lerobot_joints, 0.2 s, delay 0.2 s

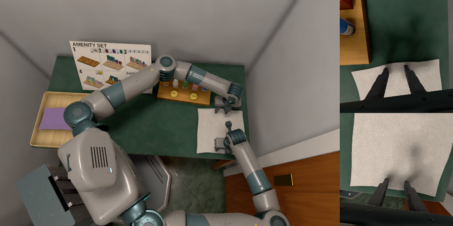R joints 85 40 -97 112 -97 82 22, 550 -187 15, 0 0 -100, 77 -64 0, 46. L joints 82 7 -89 68 -98 87 111, 691 -17 16, 0 0 -100, 77 -64 0, 46. Torso joints 626. Base. Camera 201 -185 1161, 20 27 -94, 81 -59 0
{"right_j1.pos": 85.1, "right_j2.pos": 40.4, "right_j3.pos": -97.0, "right_j4.pos": 112.0, "right_j5.pos": -97.5, "right_j6.pos": 82.1, "right_j7.pos": 22.3, "right_grip.pos": 36, "left_j1.pos": 81.9, "left_j2.pos": 7.1, "left_j3.pos": -89.5, "left_j4.pos": 67.8, "left_j5.pos": -97.7, "left_j6.pos": 86.6, "left_j7.pos": 111.3, "left_grip.pos": 36, "t1.pos": 625.7, "forward.pos": 0.0, "left.pos": 0.0, "turn_left.pos": 0.0}

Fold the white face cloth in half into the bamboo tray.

{"right_j1.pos": 84.8, "right_j2.pos": 40.4, "right_j3.pos": -97.2, "right_j4.pos": 112.0, "right_j5.pos": -97.8, "right_j6.pos": 81.9, "right_j7.pos": 22.4, "right_grip.pos": 31, "left_j1.pos": 81.7, "left_j2.pos": 7.2, "left_j3.pos": -89.5, "left_j4.pos": 67.7, "left_j5.pos": -97.6, "left_j6.pos": 86.4, "left_j7.pos": 111.1, "left_grip.pos": 32, "t1.pos": 625.2, "forward.pos": 0.0, "left.pos": 0.0, "turn_left.pos": 0.0}
